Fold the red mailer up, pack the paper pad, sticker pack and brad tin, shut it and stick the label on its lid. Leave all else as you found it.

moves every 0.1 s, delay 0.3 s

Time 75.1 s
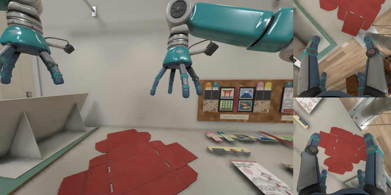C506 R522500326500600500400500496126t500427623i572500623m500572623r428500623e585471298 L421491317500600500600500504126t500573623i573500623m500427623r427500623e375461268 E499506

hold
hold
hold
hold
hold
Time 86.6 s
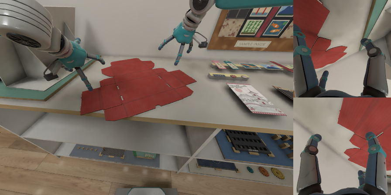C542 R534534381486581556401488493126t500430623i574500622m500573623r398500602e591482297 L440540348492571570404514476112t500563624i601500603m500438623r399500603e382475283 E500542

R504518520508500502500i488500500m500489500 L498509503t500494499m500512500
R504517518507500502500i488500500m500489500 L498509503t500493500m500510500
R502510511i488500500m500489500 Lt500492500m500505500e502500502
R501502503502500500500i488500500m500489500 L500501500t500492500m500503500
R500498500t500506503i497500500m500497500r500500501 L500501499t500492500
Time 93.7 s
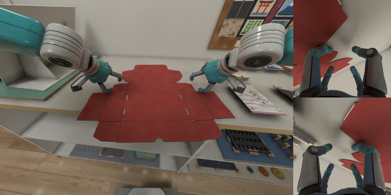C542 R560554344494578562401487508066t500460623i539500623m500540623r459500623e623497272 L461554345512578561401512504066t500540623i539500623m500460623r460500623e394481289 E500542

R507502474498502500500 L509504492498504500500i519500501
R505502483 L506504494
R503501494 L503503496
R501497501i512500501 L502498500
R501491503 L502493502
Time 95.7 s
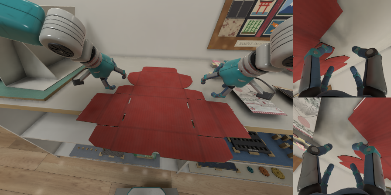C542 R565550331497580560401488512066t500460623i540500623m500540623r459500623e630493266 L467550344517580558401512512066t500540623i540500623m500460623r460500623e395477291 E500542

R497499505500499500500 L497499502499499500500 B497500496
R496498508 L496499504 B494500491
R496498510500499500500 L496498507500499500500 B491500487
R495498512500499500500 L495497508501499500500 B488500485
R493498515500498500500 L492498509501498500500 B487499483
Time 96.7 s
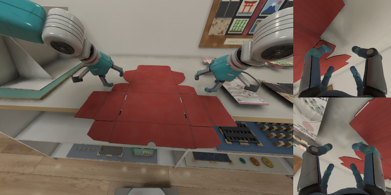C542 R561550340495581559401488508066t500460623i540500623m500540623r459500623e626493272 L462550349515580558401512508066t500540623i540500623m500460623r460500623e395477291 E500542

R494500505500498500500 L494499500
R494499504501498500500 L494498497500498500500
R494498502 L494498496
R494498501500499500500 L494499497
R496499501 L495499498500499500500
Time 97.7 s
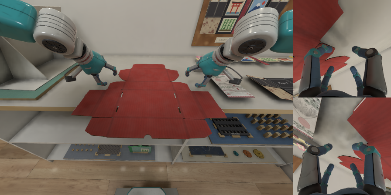C542 R554550347492580559401488503066t500460623i540500623m500540623r459500623e619494277 L455550350511580558401512502066t500540623i540500623m500460623r460500623e391476289 E500542

R488483451502493502500 L518484474492517497500t500491500m500505500r509500500
R487481439504492503500r496500500 L523482471492521496500t500495500i495500500r505500500
R485485439504491503500 L525488475492521495500t500493500i492500500m500508500r507500500
R483491440503491502500 L528494482492521495500i489500500m500511500
R481495444503491502500m500501500 L529497487493520495500t500495500i495500500m500505500
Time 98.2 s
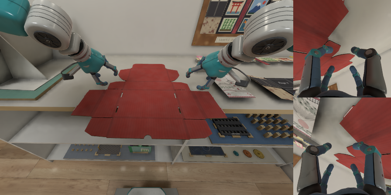C542 R552546337487580559401486497073t500456623i543500623m500543623r457500623e624493273 L459547345520583552402515513060t500536623i537500623m500463623r463500623e390472288 E500542

R482497457503493502500 L524499491495515496500t500495500i495500500m500505500r504500500
R485499472502496502500 L516500494497510497500m500503500r504500500
R485501479501497501500 L513500496498509497500t500499500i499500500m500501500r501500500
R486501480501496501500 L512500496498508497500t500494498i490500497m500509497r509500497
R485501480501496501500e489536478 L513500496498508497500t500499500i499500500m500501500r502500500e508500504
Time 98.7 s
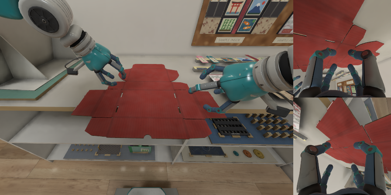C542 R543542308475575562403483481076t500455623i545500623m500545623r455500623e628498265 L474544336541586530414526544042t500528623i528500623m500472623r471500623e393467291 E500542

R484501481502496501500e478567448 L513501496498508497500t500496499i494500498m500506498r505500499
R485502483502497501500e465577430 L512501496498507497500t500502501i503500501m500497501r498500501
R486503485501498500500e458563431 L512502495498507497500i503500501
R486503486501498500500e458544442 L512502496499507497500r498500501
R485503486501497500500e464529454 L512502497499507497500
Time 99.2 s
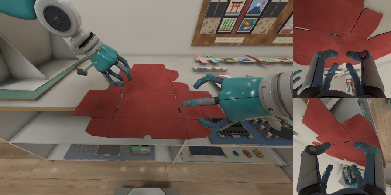C542 R535542297468572561405481474076t500455623i545500623m500545623r455500623e622516254 L481545334550584520423533555032t500523622i522500622m500477622r476500622e397467293 E500542

R484502485502497501500e473518468 L513502496498507497500
R472507483503495501500e477512479 L520506494498511495500
R457515480504492502500e480509491 L530512492497516492500
R450525484505492503500e482506497 L524515494498512493500
R452534492505492503500e483505499 L511514497499505497500
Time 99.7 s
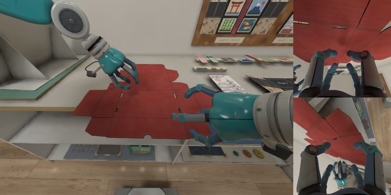C542 R527544290465571562407480470076t500455623i545500623m500545623r455500623e603538226 L488546332557582511433538563036t500525623i525500623m500475623r475500623e400473294 E500542

R468526502503494502500 L502513499
R488510512 L500514499
R500501517 L500514500
R502499518 L499514499
R501500512 L499512498t500503501
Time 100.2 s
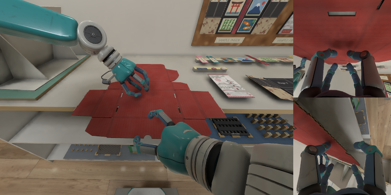C542 R504557285455564562412480456076t500455623i545500623m500545623r455500623e593542224 L497554329564577498447546571036t500525623i525500623m500475623r475500623e407485294 E500542

Rt500497500 Lt500505502
L500511498t500507503i506500502
R502501502t500496500 Lt500508503i507500503
L500510497t500509504i508500503
Lt500511504i509500504
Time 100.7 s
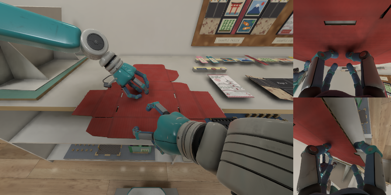C542 R504557291454564562413480456074t500457623i545500623m500545623r455500623e592542230 L497557330564577500447545572032t500520621i521500621m500475623r475500623e407488294 E500542

R502495501t500495501 Lt500512504i510500504
R502487501 Lt500513505i511500504
R501481502t500498500 Lt500514505i513500504
R500481503t500501500 Lt500515505i514500505
R500481505t500502500 Lt500516505i515500505
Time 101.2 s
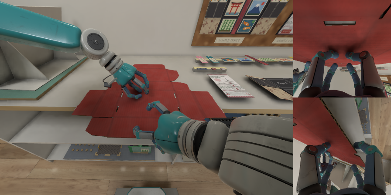C542 R504555291454564562412480456078t500454623i545500623m500545623r455500623e593542230 L497557330564577500447545572032t500520621i520500621m500475623r475500623e407488294 E500542

R500481508t500502500i499500500m500498500r502500500 Lt500517506i516500505
R501483511t500505500i499500500m500496500r504500500 Lt500518506i517500505
R502484514499501501500t500503499i494500500 Lt500519506i518500506
R502487517496501501500t500510498i478500499m500484497r516500497 Lt500520505i519500506
R502491520494501502500t500516497i466500497m500476494r524500494 Lt500521505i521500505
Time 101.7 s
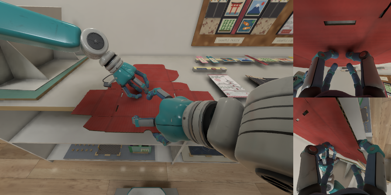C542 R504546294454564561413480456076t500455623i554500623m500544623r456500623e591541235 L497556330564577500447545572032t500521621i520500621m500475623r475500623e407488294 E500542

R503496522492499503500t500520495i458500492m500472490r529500490 Li522500505
R503500522490496504500t500517494i459500489m500476490r524500490 Lt500522505i522500505
R502504522490494504500t500508497i473500492m500489496r511500496 L499512497i522500504
R503506520492493504500i481500494 Lt500522504i523500504
R502508519496490501500t500494503i497500500m500508505r492500505 Lt500522504i523500504
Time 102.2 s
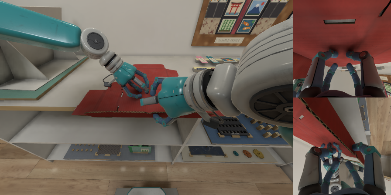C542 R505543302451569554414472458029t500475619i534500621m500517616r483500616e589540244 L497556330564577500447545572034t500522622i521500623m500475623r475500623e407488294 E500542

R501509519500487498500t500490504i506500503m500514506r486500506e509490518 Lt500522504i524500503
R500510518501484496500t500487504i515500505m500518507r482500507 Lt500522504
R500512516501484495500t500508500i497500501m500495500r505500500 Li524500503
R501510512501489496500t500514498i493500499m500488497r512500497 Li525500503
Rt500514497i490500498m500485495r515500495
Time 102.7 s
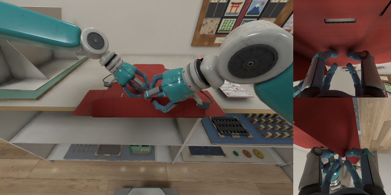C542 R505546310442572538423467445033t500473620i521500618m500519618r481500618e593535254 L497556330564577500447545572035t500523622i523500623m500475623r475500623e407487294 E500542

Rt500509497i488500497m500489496r511500496
R501503506t500508497i487500496m500491497r509500497
Rt500509497i488500496m500492497r508500497 Li525500503
Rt500508497i490500497m500492497r507500497 Li525500503
Rt500508497i489500496m500491496r508500496 Li525500504
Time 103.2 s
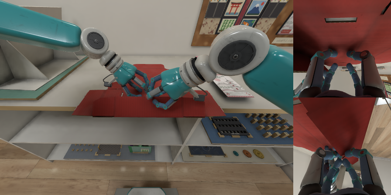C541 R505549313440574530430470435011t500484619i516500618m500508616r492500616e595531260 L497556330564577500447545572036t500524622i524500623m500475623r475500623e407487294 E500542

Ri487500495m500491495r509500495
Rt500507497i487500494m500491494 Li526500504
Rt500503499i491500497m500495497r504500498 Lt500520504
R500503505t500499500i497500499m500500499r499500500
R500503505500500499500t500495502i501500501m500504502r495500502
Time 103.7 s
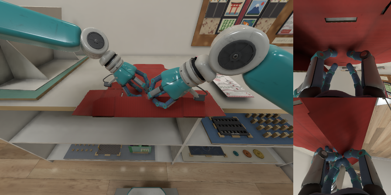C541 R505548313440574530430470435004t500489618i515500618m500506617r494500616e595531260 L497556330564577500447545572036t500524622i524500623m500475623r475500623e407487295 E500542

Rt500494503i504500502m500506503r493500503 Li526500504
Ri502500502r495500502
R501504505t500499500i500500501m500501500r499500500 Lt500519504
Rt500502499i498500501m500497499r503500499 Li527500504
Rt500503498i497500500m500496497r505500498
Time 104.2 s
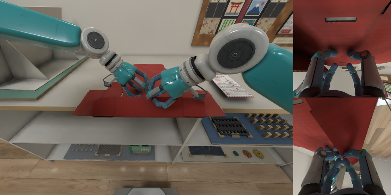C541 R505548313440574530430471435012t500485620i516500618m500511619r489500619e595530261 L497556330564577500447545572036t500524622i525500623m500475623r475500623e407487295 E500542

Rt500504498i495500499m500495497r506500498
R501503505t500503499i496500500r503500499 Lt500518504
Rt500501500i497500500m500499500r501500500
R501503506i498500500m500500501r499500500
Rt500499500i499500501m500502501r498500501
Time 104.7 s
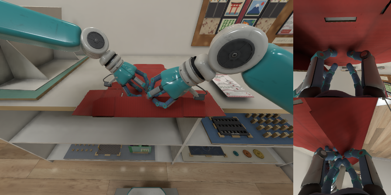C541 R505548313440575530430470435008t500487619i516500618m500508617r492500617e595530261 L497556330564577500447545572036t500524622i525500623m500475623r475500623e407487295 E500542

Rt500498501i501500502m500503502r497500502
R501503506501500500500t500497501i502500502r497500502 Lt500517504
Rt500498501i501500502 Li528500503
Rt500495503i506500505m500509504r491500504
Ri503500505
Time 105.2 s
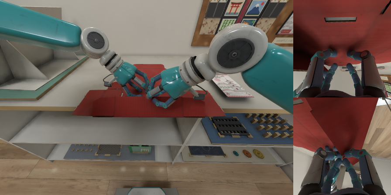C541 R505548313440574530430470435011t500485620i517500619m500510619r490500619e595530261 L497556330564577500447545572036t500524622i525500623m500475623r475500623e407488295 E500542

Ri504500506
Lt500516504
R501502501499505501500i505500505 Li528500504
R501498496499511503500t500498500i508500505m500503500r497500500
R501496491499514504500t500495500i513500504m500506500r494500500
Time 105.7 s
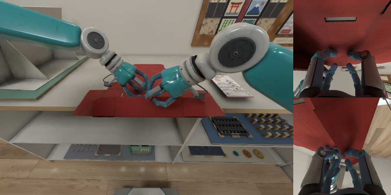C541 R505548313440574530431470434025t500480623i517500621m500519623r481500623e596530261 L497556330564577500447545572036t500524622i525500623m500475623r475500623e407488295 E500542

R501494487500514503500t500499500i511500503m500502500r498500500
R501492485502513501500t500493500i516500500m500508500r492500500
R500491484503512499500t500499500i508500500m500502500r498500500 Lt500515504i529500503
R499489483503508499500t500492500i513500498m500508500r492500500e489509484
R499488482502503499500i507500498
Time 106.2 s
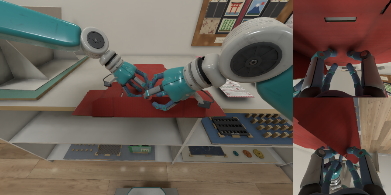C542 R506545309444571541421467449032t500477623i526500626m500523623r477500623e594534254 L497556330564577499447545572036t500524622i525500623m500475623r475500623e407487294 E500542

R499487482502501499500i500500498
R499488482i495500499
R499492488501501500500
R500496495i496500500
R500499500
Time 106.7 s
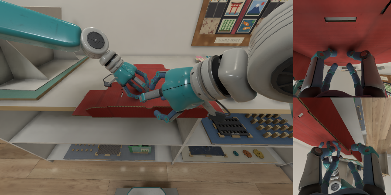C542 R506539299449570550415470456049t500469623i537500624m500531623r469500623e590538247 L497556330564577499447545572036t500524622i525500623m500475623r475500623e407487294 E500542

Lt500514504
hold
hold
R500500502 Li530500503
R500501503
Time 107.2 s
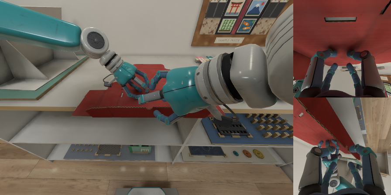C542 R506537297450570551415470456050t500468623i532500623m500532623r469500623e589539246 L497556330564577499447545572036t500524622i525500623m500475623r475500623e407487294 E500542

hold
hold
hold
R499492507501500500500t500497500i503500500m500503500r497500500
R499486512502501499500t500496500m500504500r496500500
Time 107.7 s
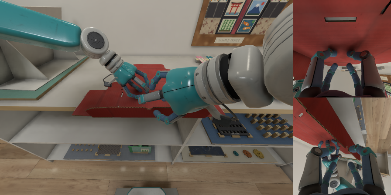C542 R506538297450570551415470456050t500468623i532500623m500532623r469500623e589539246 L497556330564577500447545572036t500524623i525500623m500475623r475500623e407487294 E500542

R499494507502502499500t500496500i504500500m500505500r495500500
R499508499503502499500t500497500i503500500 Lt500513503
R500517498504502499500t500495500i506500500m500505500r495500500
R500519503504502498500
R500513504
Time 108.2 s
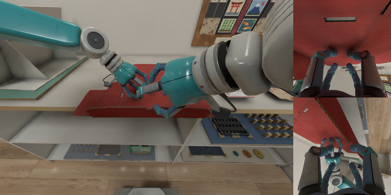C542 R505535299451569554414472457058t500464623i535500623m500536623r465500623e588538249 L497556330564576499447545572036t500524623i525500623m500475623r475500623e407487294 E500542

Rr498500500
hold
hold
Li531500503
R500500502t500504500i496500500m500496500r504500500
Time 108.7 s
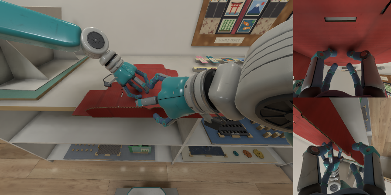C542 R505542300454567558413476458066t500460623i540500623m500539623r460500623e590539245 L497556330564577499447545572036t500524622i525500623m500475623r475500623e407487294 E500542

R500501509497498501500t500505499i493500499m500494499r506500499
R501502516494497502500t500512497i482500496m500482496r518500496
R502503520492496503500t500505500i495500500m500495500r505500500
R502505519492495503500t500506501i502500501m500497501r503500501
R502507519494493503500t500502501m500499502r501500502
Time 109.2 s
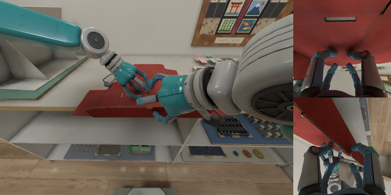C542 R505542302452568555414474457058t500464623i536500623m500535623r464500623e590539246 L497556330564577499447545572036t500524622i525500623m500475623r475500623e407488294 E500542

R501508518495491502500t500507501m500493501r507500501
R501509517498488499500t500503499i494500499m500496499r504500499e508490516
R499509517501485497500t500506498i486500497m500491497r509500497e507488518
R499511517502484495500t500507497i484500496m500490496r510500496e506486520
R499512515502485494500t500507498i484500497m500491497r509500497e504487520
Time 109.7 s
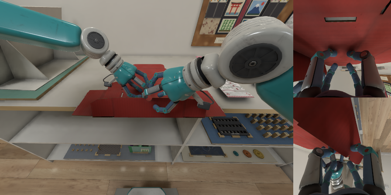C542 R505545311443572540421465450039t500474623i536500623m500526623r474500623e594534254 L497556330564577499447545572036t500524622i525500623m500475623r475500623e407488294 E500542

R500510513502491496500t500505498i486500497m500493497r507500497
Rt500505499i486500498m500494498r506500498 Lt500511504
Rt500505498i486500497m500494498r506500498 Lt500510503
Rt500506498i485500497m500494498r506500498
Rt500506498i487500497m500494498r506500498 Lt500509503
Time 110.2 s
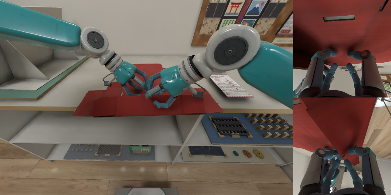C541 R505549315440575527433470433020t500481620i527500620m500515619r485500619e596528264 L497556331564577501447544572038t500526623i526500623m500475623r475500623e407487295 E500542

Rt500506499i489500498m500494498r506500498
Rt500505499i490500498m500494498r506500498 Lt500508503
Rt500505498i489500497m500494497r506500497
R500503507501499499500t500506497i488500496r506500497
Rt500504498i490500497m500496498r504500498 Li530500502
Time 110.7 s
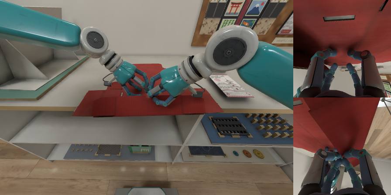C541 R505549315440575527432470432006t500488619i516500618m500507617r492500617e596528264 L497556331564577501447544572038t500526623i526500624m500475623r475500623e407487295 E500542

Rt500499500i495500500m500501501r499500501 Lt500507502i529500502
R500504507t500496502i499500501m500505502r495500502
R500504508502500500500t500494502i501500502m500507503r493500503
Rt500494503i503500503m500508503r493500503 Lt500506502
Ri503500503r494500503 Lt500506503
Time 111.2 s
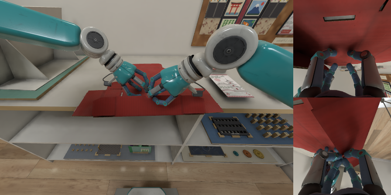C541 R505549315440575526433471432005t500489619i516500618m500508618r492500618e596528264 L497556331564577501446544572038t500526623i526500623m500475623r475500623e407487295 E500542

Rt500496502i504500505m500507503r493500503
R500505507501500499500t500497502i504500506m500505503 Lt500505503
R500505507i504500506
R500505507i505500506
R500505507501500500500 Lt500506502i528500503
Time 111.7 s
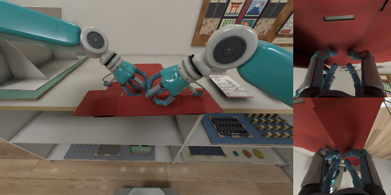C541 R505549316439575527434471431022t500482622i518500619m500517622r482500622e596528264 L497556331564577501446544572037t500525623i526500623m500475623r475500623e407487295 E500542

Ri506500506
R499507507i506500505
R499507508i507500505 Lt500506501
R499508508501500499500
R499508508i508500504 Lt500505501i527500502
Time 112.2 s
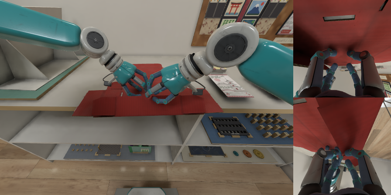C541 R505548316439575526434470431026t500480623i518500623m500520623r480500623e597527265 L497556331564577501446544572037t500525624i526500623m500475623r475500623e407487295 E500542

R499508508502500499500
Li527500503
R500509508502500500500i508500504
R500508507501501500500
R501504502500507501500
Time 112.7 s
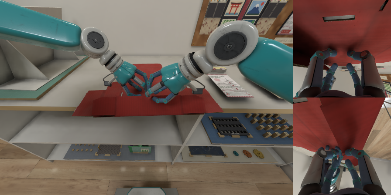C541 R505548316439575525435471430026t500480623i519500623m500520623r480500623e597527266 L497556331564577501447544572037t500525623i526500623m500475623r475500623e407487295 E500542

R502499496500513503500t500496500i512500503m500504500r496500501
R502496491500516505500t500495500i514500503m500505500r495500501
R502493486501516504500t500497500i514500502m500503500r497500500
R501490483503514501500t500494500i516500500m500507500r493500500
R499489482504512499500t500497500i509500499m500503500r497500500
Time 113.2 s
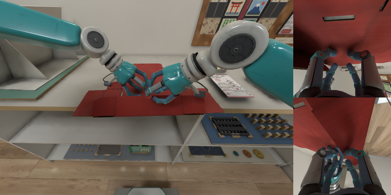C542 R506547315440573532428468438030t500478624i521500624m500521623r479500623e597528262 L497556331564577500447545572037t500525623i526500623m500475623r475500623e407487294 E500542

R499488481504508499500t500493500i511500498m500507500r493500500 Lt500505502i526500503
R500487480i500500498 Li526500503
R500487480501501500500i495500499e496505491 Li526500504
R500488482501501499500i493500499e495505492
R500492489m500501500r499500500
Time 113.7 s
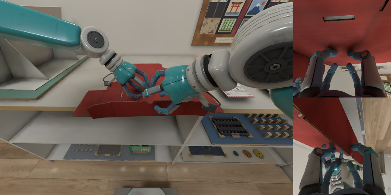C542 R506541306447570547417469453045t500470624i539500624m500528623r471500623e594535252 L497556331564577500447545572037t500525623i526500623m500475623r475500623e407487294 E500542

Li525500504
hold
hold
R510496499497503504500t500495500i504500500m500505500r495500500 L499508494t500510502i531500502m500495500r495500500
R521493497494507508500t500497500i503500500m500504500r496500500 L499502494t500511502
R526492495492508509500t500491500i509500500m500509500r491500500 L499496495t500517501i537500499m500491500r491500500e498495501
